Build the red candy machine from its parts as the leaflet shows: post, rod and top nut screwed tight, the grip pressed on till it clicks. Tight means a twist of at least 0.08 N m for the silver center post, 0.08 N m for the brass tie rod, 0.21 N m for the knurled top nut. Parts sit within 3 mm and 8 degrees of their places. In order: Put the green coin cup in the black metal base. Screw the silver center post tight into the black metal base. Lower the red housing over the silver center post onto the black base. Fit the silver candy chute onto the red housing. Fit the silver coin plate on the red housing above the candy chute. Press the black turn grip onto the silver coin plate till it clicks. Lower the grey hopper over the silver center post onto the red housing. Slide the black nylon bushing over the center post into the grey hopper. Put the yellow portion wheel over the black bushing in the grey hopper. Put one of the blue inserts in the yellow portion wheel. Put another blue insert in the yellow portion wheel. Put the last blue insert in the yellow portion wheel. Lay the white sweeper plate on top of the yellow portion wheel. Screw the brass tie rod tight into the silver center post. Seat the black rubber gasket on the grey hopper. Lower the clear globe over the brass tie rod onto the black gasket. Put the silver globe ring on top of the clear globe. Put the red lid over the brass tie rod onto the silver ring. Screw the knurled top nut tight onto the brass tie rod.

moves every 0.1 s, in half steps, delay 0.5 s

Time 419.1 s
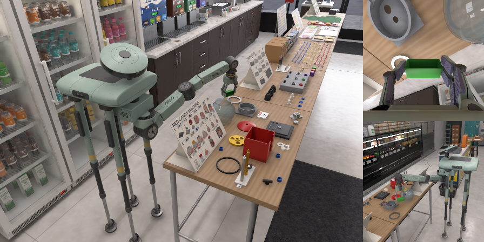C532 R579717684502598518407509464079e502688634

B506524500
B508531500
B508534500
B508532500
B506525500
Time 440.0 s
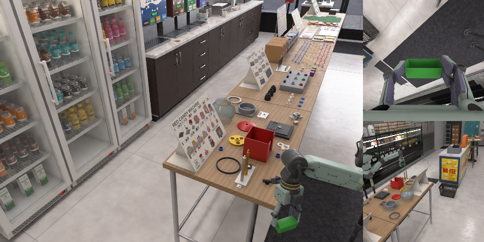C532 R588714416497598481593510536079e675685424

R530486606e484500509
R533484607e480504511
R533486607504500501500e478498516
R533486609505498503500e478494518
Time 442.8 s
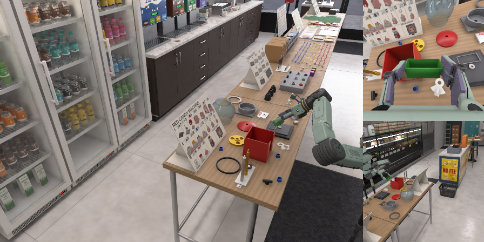C532 R633704576431563536558519579079e642680469

R526568582526498517500
R525570578524498515500e503516608
R520566561519498513500e506518591
R514560542515498508500e505522568
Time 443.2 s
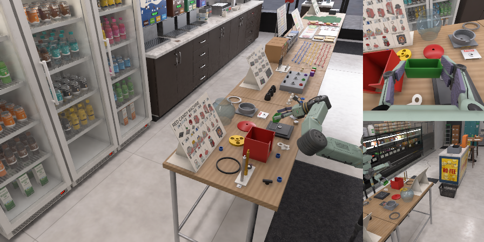C532 R638713593423548543553511584079e636684491

R507544521508500504500e502522537
R501526508
R498512501
R499504498500500500500
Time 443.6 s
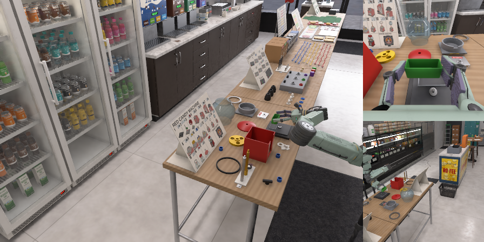C532 R643727609418531548551502586079e636687513

R499502498
hold
hold
hold
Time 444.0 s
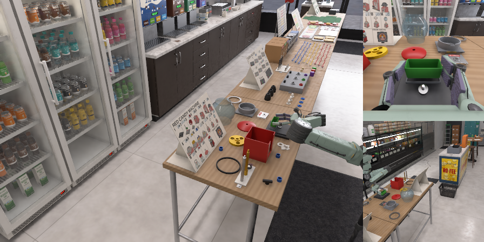C532 R644733611417528549551500586079e636691518

hold
R501502502
R501506502
R500510500
R498512501
R500512500
R500508500
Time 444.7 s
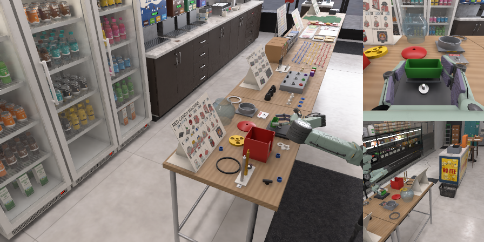C532 R644734611417528549551500586079e636691518

hold
hold
R500500500
R500502500
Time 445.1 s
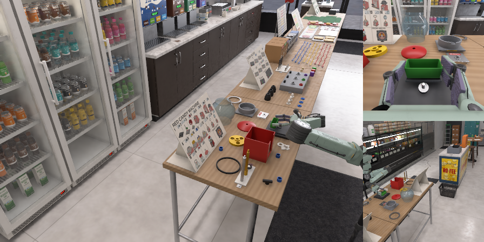C532 R644736611417528549551500586079e636692518

R500504500
hold
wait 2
R500500500500500500513
hold
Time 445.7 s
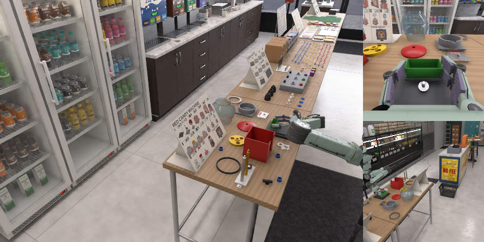C532 R644737611417528549551500586079e636693518

hold
hold
hold
hold
hold
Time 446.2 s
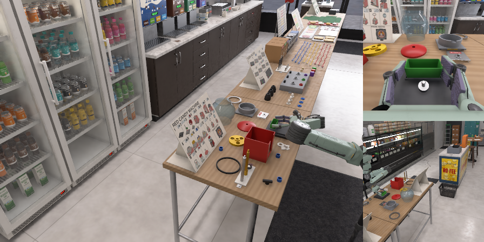C532 R644737611417528549551500586081e636693519

hold
R500490500
R500478500
R500454500
R500432500500500500460
R494414494500500500460e509456468
